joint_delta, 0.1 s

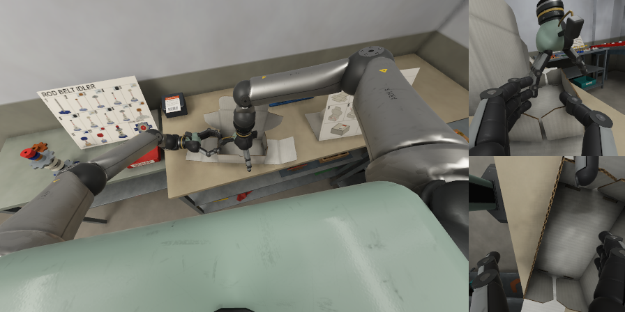R joints 85 27 -107 104 -73 -5 158, 452 -112 69, -6 0 -100, 99 13 -6, 126, tips 0 -86 139, 23 86 139, 0 86 139, -23 86 139. L joints 50 26 -80 55 -40 66 95, 512 -11 91, -20 -98 0, -95 20 -23, 43, tips 0 30 144, 23 -31 147, 0 -31 147, -23 -33 147. Torso joints 839. Base. Head -11 62. Camera 116 -11 697, 46 -9 -88, -18 -98 0

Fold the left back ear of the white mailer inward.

R550502484523500543519500t500498499i500500500m500501500r500500500 L500495493488503505498484t500491498i500505499m500505499r500507499 T497 B500500500
